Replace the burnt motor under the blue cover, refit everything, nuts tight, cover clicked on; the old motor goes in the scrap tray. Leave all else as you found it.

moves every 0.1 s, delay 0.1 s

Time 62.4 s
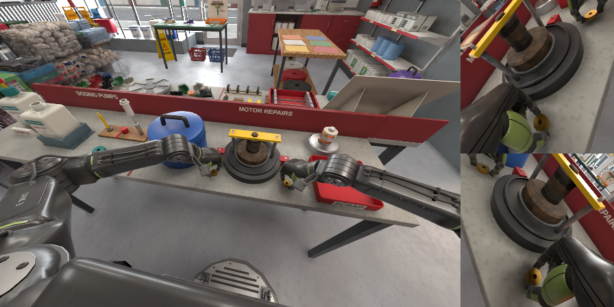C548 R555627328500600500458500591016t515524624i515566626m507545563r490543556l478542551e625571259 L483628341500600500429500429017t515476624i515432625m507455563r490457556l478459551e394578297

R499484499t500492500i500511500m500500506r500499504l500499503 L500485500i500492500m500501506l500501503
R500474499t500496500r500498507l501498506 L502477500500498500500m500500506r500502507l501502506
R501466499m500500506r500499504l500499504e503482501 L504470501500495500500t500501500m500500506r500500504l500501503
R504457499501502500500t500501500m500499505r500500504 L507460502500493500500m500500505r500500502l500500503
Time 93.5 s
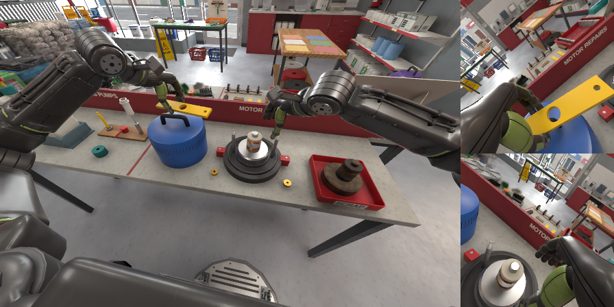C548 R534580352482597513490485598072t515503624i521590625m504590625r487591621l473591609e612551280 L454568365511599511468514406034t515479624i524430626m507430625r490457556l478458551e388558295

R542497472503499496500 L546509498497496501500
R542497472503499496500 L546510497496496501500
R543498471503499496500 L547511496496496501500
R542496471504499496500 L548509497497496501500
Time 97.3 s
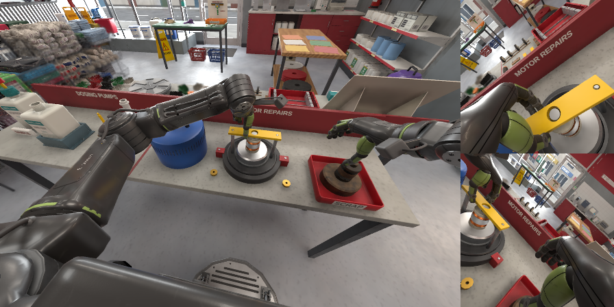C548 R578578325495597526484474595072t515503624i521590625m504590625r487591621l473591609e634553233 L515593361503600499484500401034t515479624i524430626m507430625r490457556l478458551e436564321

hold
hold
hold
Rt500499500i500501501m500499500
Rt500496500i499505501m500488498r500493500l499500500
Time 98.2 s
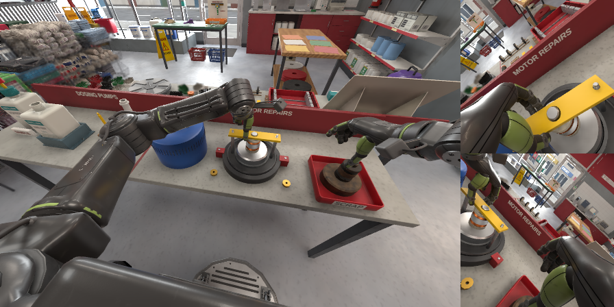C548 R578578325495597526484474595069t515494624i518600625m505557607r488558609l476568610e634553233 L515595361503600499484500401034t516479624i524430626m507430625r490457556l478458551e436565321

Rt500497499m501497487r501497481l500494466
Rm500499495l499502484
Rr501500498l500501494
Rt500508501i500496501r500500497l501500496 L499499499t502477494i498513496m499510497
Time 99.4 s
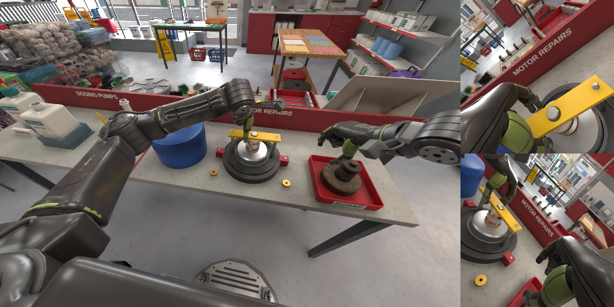C548 R572583325495598518476481595031t515516624i515581625m506543574r490540566l479539559e633554241 L515595361503600499484500401051t515487625i524421626m506421626r490458557l478458552e436565321

R485510501495495499500t502518497i502482497m500500498r500500498l500500499 L499490499t500499500r500502503l500500502
R485509501495495499500t500503500i500495500m501500500r500500499l500500501 L498481499r500502503l500500502
R485509501496495498500t500497500i500503500m500500501l500500501 L495476497500503500500r500501503l500500502
R485510501496495498500i499509501r500500501 L491477494500506500500
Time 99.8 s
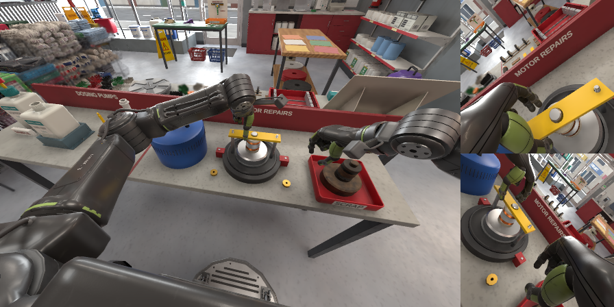C548 R565588326497599510468489594013t516526623i516567624m506543573r490540565l479539559e631554248 L515591361503600499484500401054t515488624i524418626m506419626r490461563l478460558e436563321

R486511501496496499500 L483484490500510500500e479492497
R487512501496497499500 L477494485501514501500r500499501
R488513500497497499500 L472499482501517501500r500499501
R490514500498497499500 L472499481500518500500
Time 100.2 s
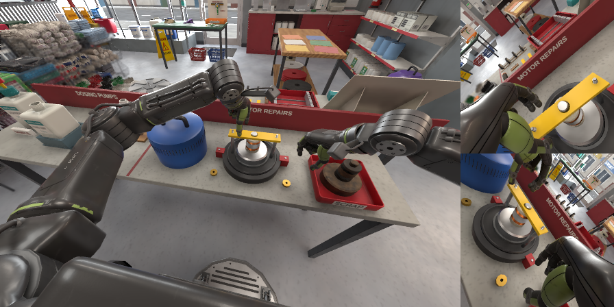C548 R560593326498600504462496592026t515518624i515575625m506543575r490540566l479539560e628555254 L508585357502600499471500404054t515488625i524418626m506419626r490460565l478461559e428560320

R492515500498498499500 L472499482500518500500
R494515501 L473500482500518501500
R495516500499499500500 L472505481500518501500
R496517499e499504502 L472511481500517501500
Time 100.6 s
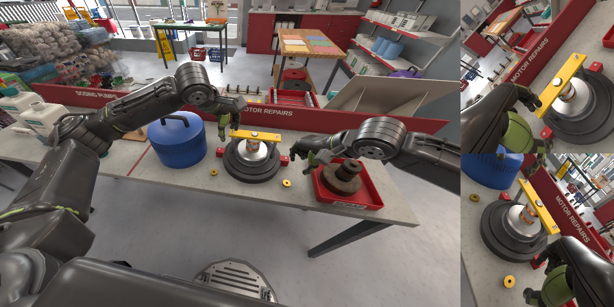C548 R557600327500600501459499591026t515518624i515576625m506543575r490540566l479539560e627558258 L497585350501600500446500416054t515488625i524418626m506419626r490460566l478461559e412562314

R497516499 L475525483500513500500
R497515500 L480538486500509500500
R498517500 L486546490
R498516500 L490545493500501500500
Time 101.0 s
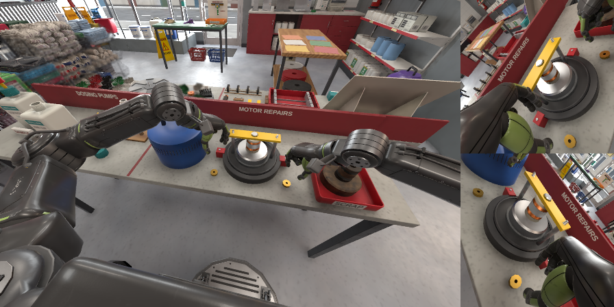C548 R555607327500600500458500591026t515518624i515576625m506543575r490540566l479539560e627560259 L487593343501600500431500427054t515488625i524418626m506419626r490460566l478461559e399568304

R499514499 L494537494
R499509499 L496526496
R499505499 L497514497500500500500
hold
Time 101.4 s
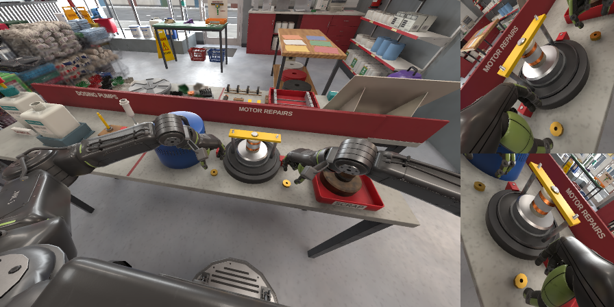C548 R555614327500600500458500591026t515518624i515576625m506543575r490540566l479539560e626563259 L483612340500600500429500429054t515488625i524418626m506419626r490460566l478461559e394574299

hold
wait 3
L501498500
R501498499
L501499499
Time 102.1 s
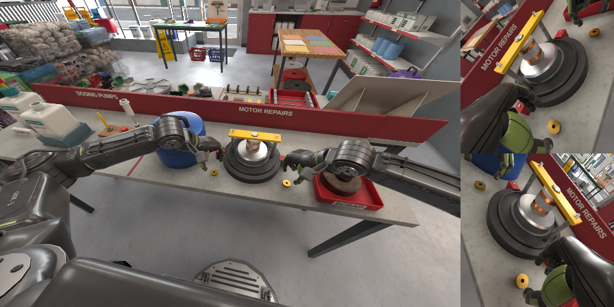C548 R555615327500600500458500591026t515518624i515576625m506543575r490540566l479539560e626564259 L483613340500600500429500429054t515488625i524418626m506419626r490460566l478461559e394575298

hold
hold
hold
Lt500502500i499497500m500504499
Lt500509501i497489501m499520489
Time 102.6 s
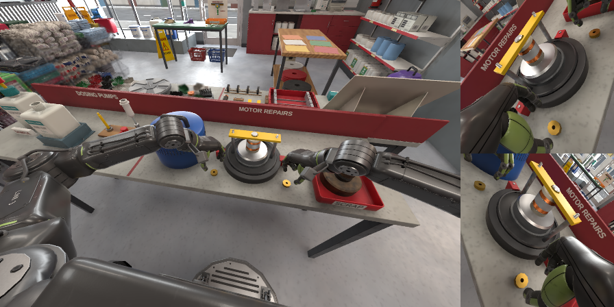C548 R555614327500600500458500591026t515518624i515576625m506543575r490540566l479539560e626563259 L483613340500600500429500429054t515488625i524418626m506419626r490460566l478461559e394575298

Lt500518500i494482500m499534470
Lt500521498i494481498m500531460
Li494488497m501516463
Lt500508498m501505482
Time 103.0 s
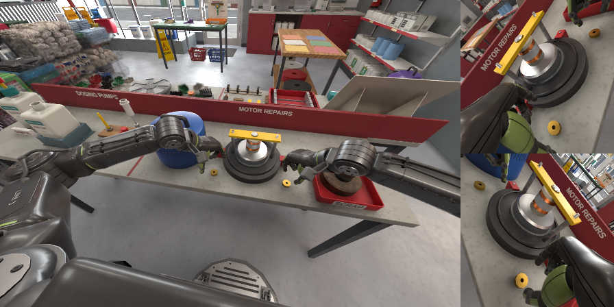C548 R555614327500600500458500591026t515518624i515576625m506543575r490540566l479539560e626563259 L483613340500600500429500429066t515507624i518398625m506455590r490460566l478461559e394575298

Lm500502493
Lm500500496
hold
hold
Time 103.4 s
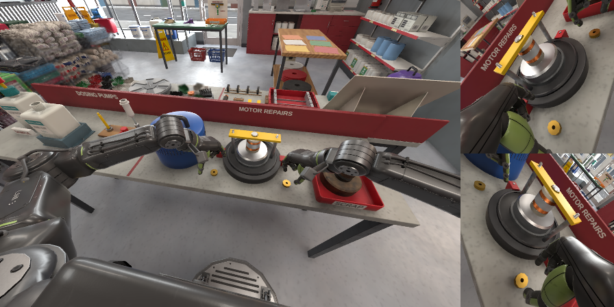C548 R555614327500600500458500591026t515518624i515576625m506543575r490540566l479539560e626563259 L483613340500600500429500429071t515512623i515395624m506457576r490460566l478461559e394575298

R500501500 Lt500498501i500502501
R499509500 L500502499t500483502i500517502
R499517499 L500505499
R499520499 L500508500t500487500i500513500
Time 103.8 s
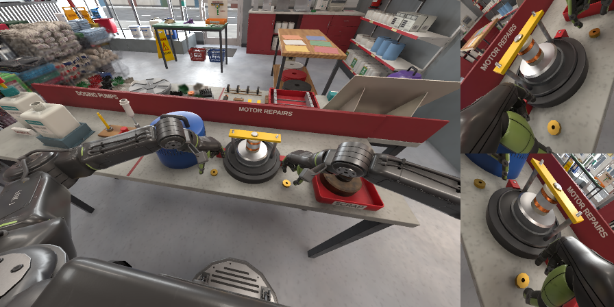C548 R555617327500600500458500591026t515518624i515576625m506543575r490540566l479539560e626564259 L483614340500600500429500429057t515503625i515405626m506456574r490460566l478461559e394575298

R499519499 L500510500t500492499i500509499e501501500
R499518499 L500512499t500490500i500511500
R500515499 L500512499t500496500i500502500
R500509499 L500511499t500492500i500505500m500500499r500500499l501500499
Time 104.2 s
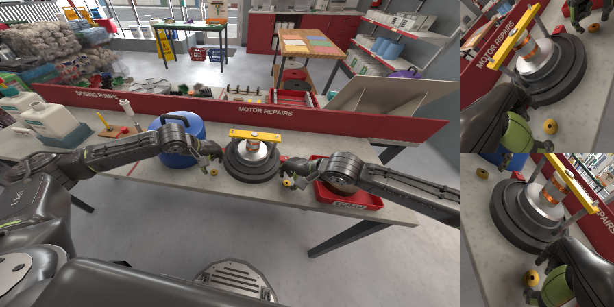C548 R554626327500600500458500591026t515518624i515576625m506543575r490540566l479539560e625568259 L483619340500600500429500429036t515489625i515420625m506456574r490460566l478461559e394576298

L500508499t500497500i500504500m501500500r500500501l501500500
L500508499t500497500m501500500r500500501
L500508499t500497500m500500501
R500499499 L500507499t500496500i500504500m499500500r500500499
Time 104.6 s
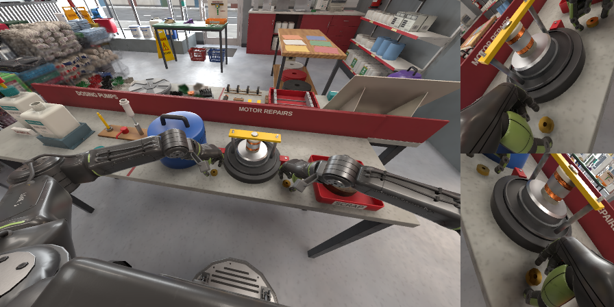C548 R554627327500600500458500591026t515518624i515576625m506543575r490540566l479539560e625570259 L483623341500600500429500429030t515485625i515423626m507456574r490460566l479461559e394578297

L500506499t501491499i501510499m499500497r500500497l500500498
L500506499t500498500i500503500m500500499r500500499l500501500
L500506500t500501500i500497500m500500501r500500501
Lt499503500l500500501
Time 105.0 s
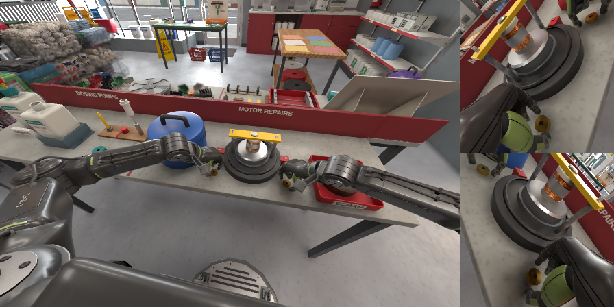C548 R554627327500600500458500591026t515518624i515576625m506543575r490540566l479539560e625570259 L484627340500600500429500429022t516480624i516429625m506456573r490460565l479461559e395579297

L500500499
hold
hold
Rt500505500i500495500 L499499499500501500500t500494500i500506500
R501498499t500512500i500489500 L499499498t500488500i500512500
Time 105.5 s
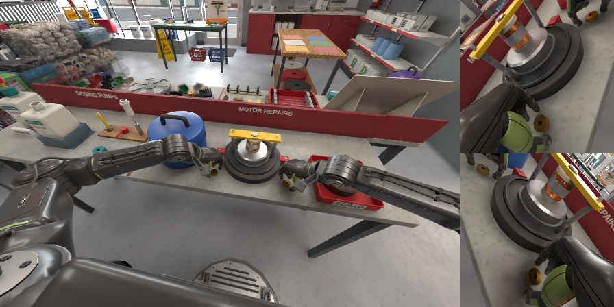C548 R554627327500600500458500591026t515518624i515576625m506543575r490540566l479539560e625570259 L484627341500600500429500429026t515482624i515424625m506456574r490460566l479461559e395580297

Ri500489500 Lt500494500i500506500
Rt500502500i500498500m500500499l500500499 Lt500494499i500506499m500500499r500500499
Rt501507498i501493498m500500498r500500498l500500498 Lt501487497i501512496m500500497r500500497l500500498
Rt501515495i502485495m500500497r500500497l501500497 Lt502479494i503520494l501500497
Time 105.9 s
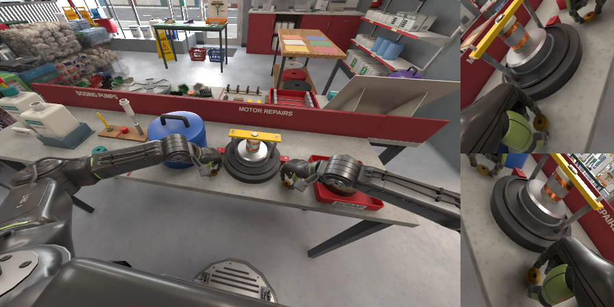C548 R555627327500600500458500591013t515527624i515567625m506543574r490540566l479539560e625569259 L483627340500600500429500430014t515474624i516432625m506456574r490460566l479461559e394580296

Rt502519494i503482494m500500497r500500497 Li503519494m500500497r500500497
Rm500500497r500500497l501501497 Lt502480494i503519494m500500497r500500497l501499497
Rt502518495i502481494m500500497r500500497 Lm500500497r500500497
Rm500500497r500500497l500500498 Lm500500497r500500497l500500498
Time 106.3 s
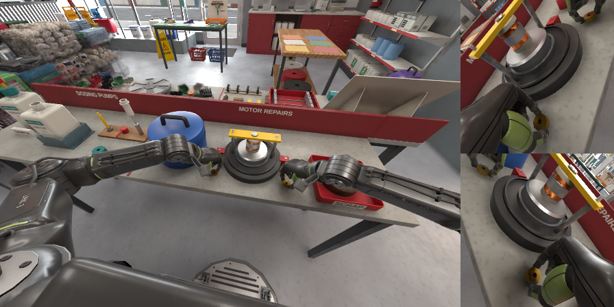C548 R555627327500600500458500591011t515529623i516566625m506543571r490540563l479539557e625569259 L483627340500600500429500430011t515472624i516434625m506456571r490460563l479461557e394580296

Rm500500497r500500497l500500498 Lm500500497r500500497l500500498
hold
Rm500500497r500501497l500501498 Lm500500497r500499498l500499498
hold
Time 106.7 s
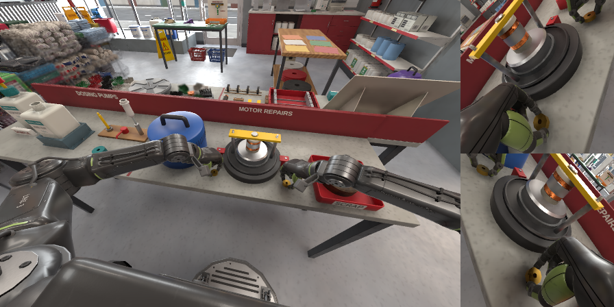C548 R555627327500600500458500591011t515529624i515566625m506543567r490540560l479540554e625569259 L483627340500600500429500430011t515472624i516434625m506456567r490460559l479460554e394580296

Rm500500497l500501498 Lm500500497r500499498l500499498
R500498499 L500497499
R500491500500499499500m500501498r499501499l500501499 L500490500
R499481501 L501482501500499500500m500499499r499498499l500499500
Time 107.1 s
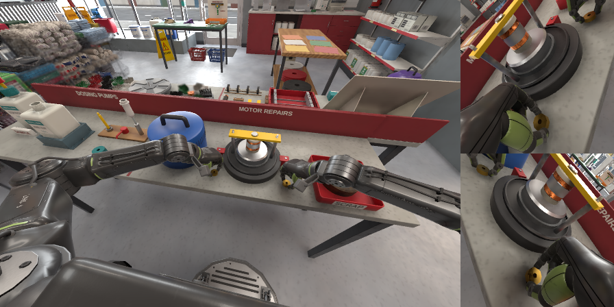C548 R555627327500600500458500591011t515528624i515566625m506544564r490541557l478541552e625569259 L483627340500600500429500430011t515472624i516434625m506456564r491459557l478459551e394580296

R498470504500496500500e500485505 L503471504500496500500
R497461508500493500500m500501500r500502499e499479508 L505461506500493500500
R496453511500492500500e498476510 L507453509501492500500
R495449512500491500500 L508449510500491500500
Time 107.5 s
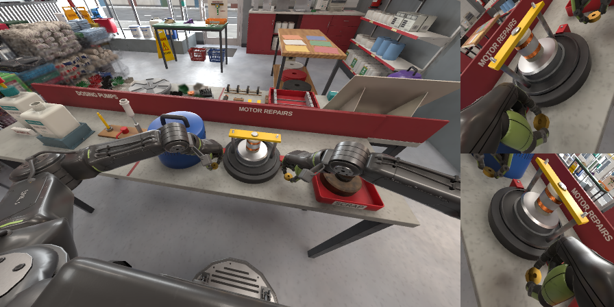C548 R554616329500600500453500588011t515528624i515565625m506545563r490542556l478542551e625563261 L485616342500600500433500426012t515472624i516434625m506455562r490457556l478458551e396576300

R495447513500491500500 L507448510500491500500
R494447514500491500500 L508448511500491501500e519476520
R492454520500492500500 L513454517500492501500e526475522
R489463528500493500500 L520462523500493500500
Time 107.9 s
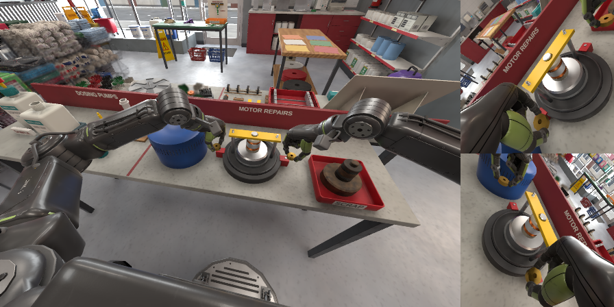C548 R552594335500600500442500581012t515529624i515566625m506545563r490543556l478542551e623554266 L488594347500600500443500418012t515472624i516434625m506455562r490457556l478458551e403568307

R486479536500495500500 L526479529500495500500
R484495539 L528495531
R487504532 L523504525
R491507520 L515506515
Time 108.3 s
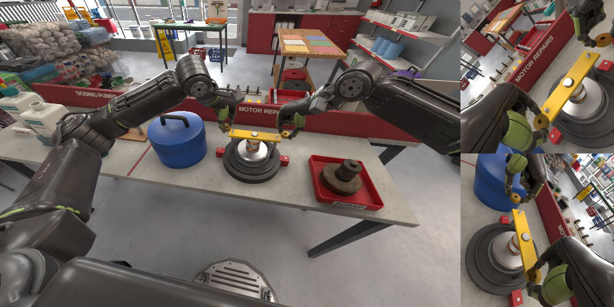C548 R546584350500600500436501576012t515529624i515566625m506545563r490543556l478542551e613550278 L498584359500600499449499414012t515472624i516434625m506455562r490457556l478458551e417562316

R496504508 L507504506
hold
hold
hold
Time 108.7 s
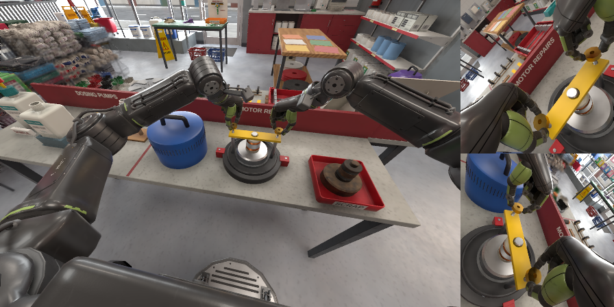C548 R544586355500600500436500577012t515529624i515566625m506545563r490543556l478542551e609551282 L502586363500600500449500414012t515472624i516434625m506455562r490457556l478458551e422563317

hold
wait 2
Rt501518494 L499499499
hold
hold
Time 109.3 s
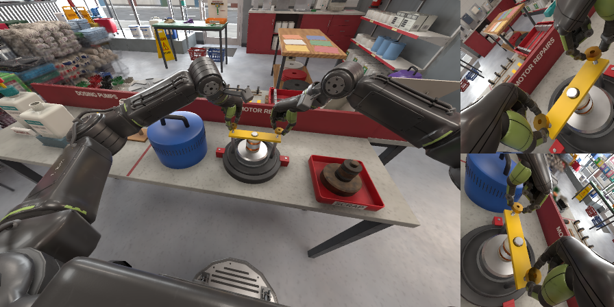C548 R544586355500600500436500577012t515529624i515566625m506545563r490543556l478542551e609551282 L502586363500600500449500414012t515472624i516434625m506455562r490457556l478458551e421563317

hold
R499502498 L500501498
R499504498 L500504497
R500505498500500501500 L500505498
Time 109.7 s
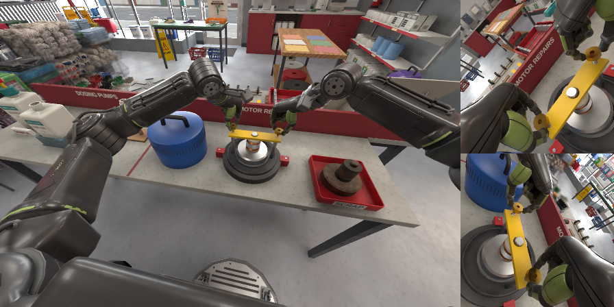C548 R544587355500600500436500577011t514529623i515566625m506545563r490543556l478542551e609552282 L502587363500600500449500414012t515472624i516434625m506455562r490457556l478458551e421563317

R500505499 L500505499
R499505499 L500505499
R499504499 L500504499
R499502499 L500502499
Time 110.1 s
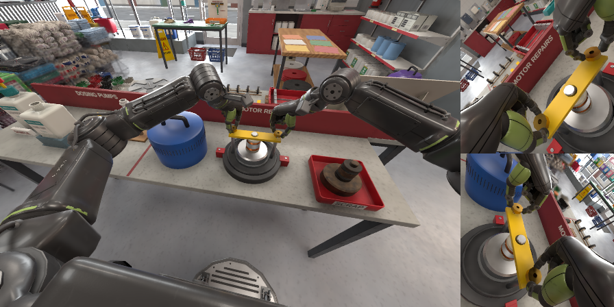C548 R544589355499600500436500577011t514529623i515566625m506545563r490543556l478542551e610553281 L502589363500600500449500414012t515472624i516434625m506455562r490457556l478458551e421565317

hold
hold
R500499499500518499500 L500500499500518500500
R500500499500537499500e498485501 L500500499500537500500
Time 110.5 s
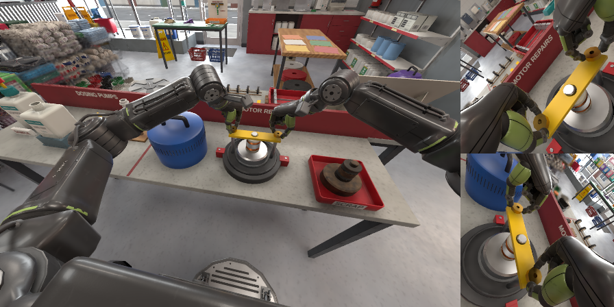C548 R544590355500600500438500579011t514529623i515565625m506545563r490543556l478542551e609554282 L502590363500600500447500415012t515472624i516434625m506455562r490457556l478458551e421565317

R499500499500546500500 L499500499500545499500
R500499499500545500500 L499500499500545499500
R500499499500530500500 L500500499500530499500
L500500499500512499500
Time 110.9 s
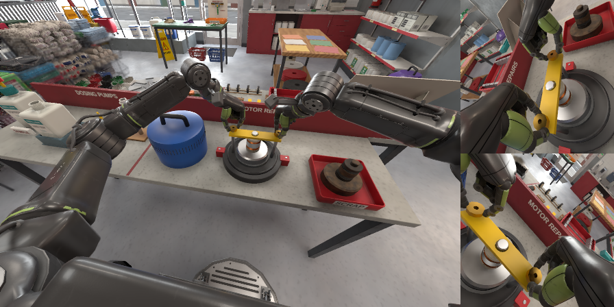C548 R544589355500600500490500599011t513529623i515566625m506545563r490543556l478542551e607547283 L502589363500600500410500456011t516471624i516434625m506455562r490457556l478458551e420566317

R500499498500502500500
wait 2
Rt503514496i502485496 L500499498t501484495i502515495
R500498499t501506499i501494499 L500499498500500501500t500494499i500506499
Rt500499500i500501500 L500498499t500501500i500499500
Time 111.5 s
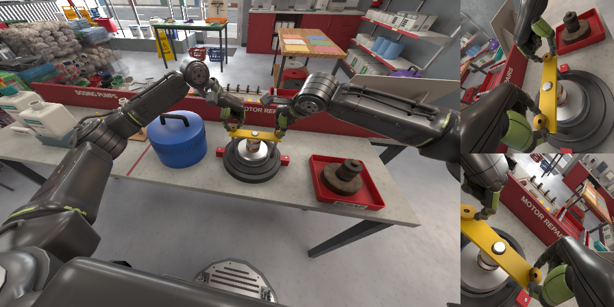C548 R544589355500600501500499600011t513529623i515566625m506545563r490543556l478542551e606547284 L502589363501600500406501466011t517471624i516434625m506455562r490457556l478458551e421566317

R501498499500498500500t500497500i500503500 L501498499500498500500t500503500i500497500
R501498499500488500500t500495500i500505500 L500498499500488500500t500505500i501496500e495496498
R500498499500477500500t501489500i500510500m500499505r500500503l500500502 L500498499500477500500t499511500i500490500m500501505r500502503l500500502
R500498499500472501500i500508500m500498507r500499504l501498505 L500498499501471500500i499492500m500502507r500502506l501502505
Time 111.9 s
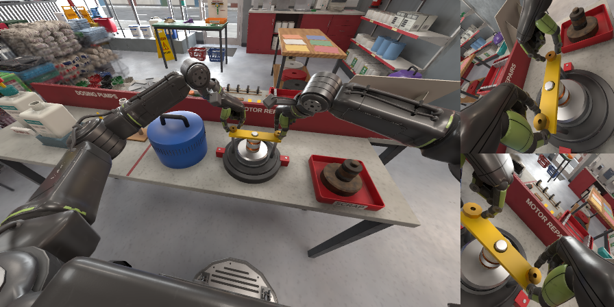C548 R544589355500600500493500600016t513526623i515569625m506545563r490543556l478542551e607547284 L502589363500600499409500460016t517475624i516431625m506455562r490457556l478458551e420566316

R501500499500473501500t502494501m500498508r500496505l500499503 L501500498501472500500t499506500m500502508r500502506l501504505
R500500499501483500500m500500506r500498505l501498505 L501500499500483500500m500500506r500500503l501502505
R500502499m500500504r500500504 L501501500m500499504r500500502l500500503
R499501499500499500500r500501503 L499501500500499500500m500499503r500500502l500500502
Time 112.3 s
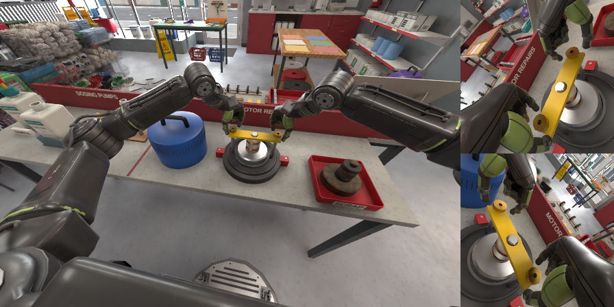C548 R544590355500600500458500591029t515516624i515577625m506543572r490540562l478540557e609550281 L502590363500600500429500430028t516484624i515423625m506457572r490460562l479461557e418565316

Rr500500502l500500502 Lr500500502l500500502
Rm500500501r500500502 Lr500500502
Lr500500502
Rr500500501
hold
L497499497
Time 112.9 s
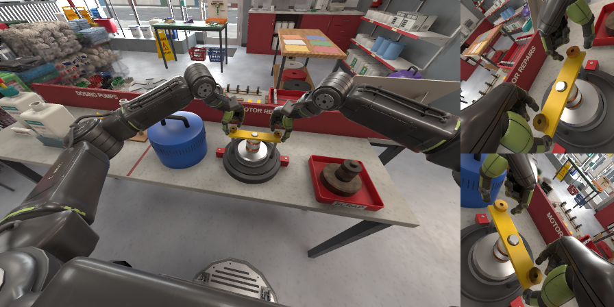C548 R544591355500600500458500591028t515516625i515577625m506543574r490541566l478539559e610551281 L502591363500600500429500430029t515484624i515423625m506456574r490460566l478461560e419566316

R500498499 L493499493
L493498487
L498498481
R502499496 L498499479
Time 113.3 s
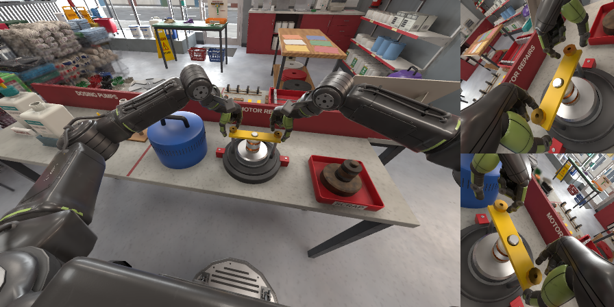C548 R544590355500600500458500591028t515516625i515577625m506543574r490541566l478539559e610551281 L500590360500600500429501429030t515484624i515421625m506456574r490460566l478461560e416566315

R505499490 L492499479i501507500
R509499488 L484499485i501509500
R515498491 L478499496i500511500
R516499491 L479500508i499508499
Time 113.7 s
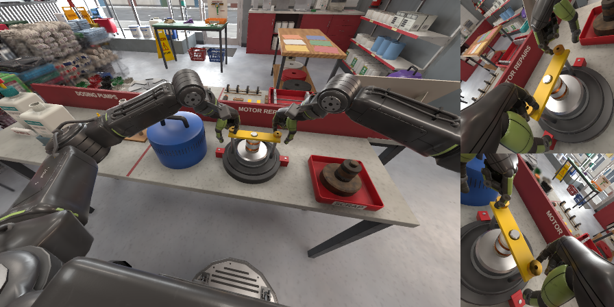C548 R546590352500600501458499591031t515516625i515582625m506543574r490541566l478539559e612551279 L497590353501600500429501430030t515484624i517421626m506456574r490460566l478461560e411566313

R514500485i501493500 L486500517
R507500479i501490500 L499500518i499499500
R497500477i502488500 L510498516i500496500
R486500481i503489500 L517498509i500494501
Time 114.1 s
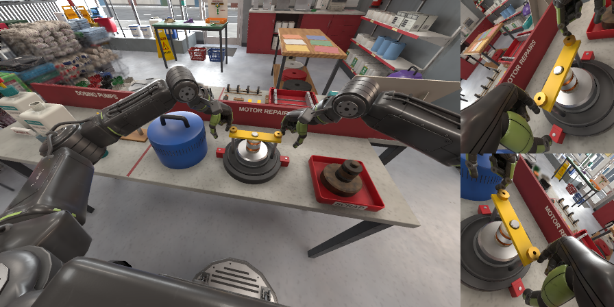C548 R552590346500600501459499591030t515516625i513580625m506543574r490541566l478539559e617551273 L493591359500600500429500429025t515484624i515430624m506456574r490460566l478461560e409566311

R478500492i502495500e492496509 L522499501i500491501e519496510
R480501504i500501500 L521500491i501492501
R487499513i500504500 L516499481i502496500
R496499517 L504499477i502501500
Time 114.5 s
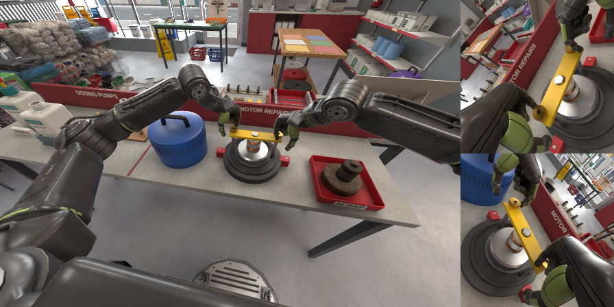C548 R545590344500600500458500591026t515517625i516573625m506543574r490541566l478539559e616550275 L499590361500600500430500429031t515483624i514418625m506456574r490460566l478461560e416565314

R505499519i499507501 L493499478i501505500
R514499515i498508501 L483499487i500506500
R523499508i497507501 L479500497i500509500
R523500496i497500500 L481500508i499509500
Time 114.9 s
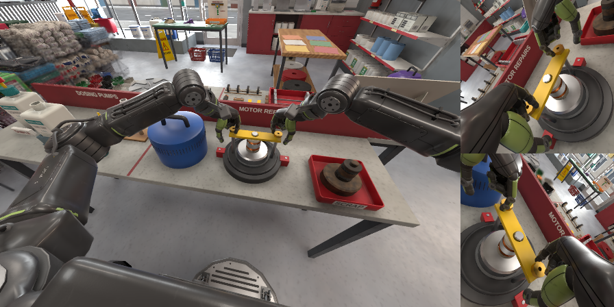C548 R545590351500600500457500590030t515517625i517580626m506543574r490541566l478539559e612551279 L498590353501600500429501430032t515484624i517416626m506456574r490460566l478461560e412566313

R518500485i498495500 L487499517
R508500479i499492499 L497499519i498500500
R497500478i501489499 L508500518i498496500
R486499482i502489499 L517500511i498493500
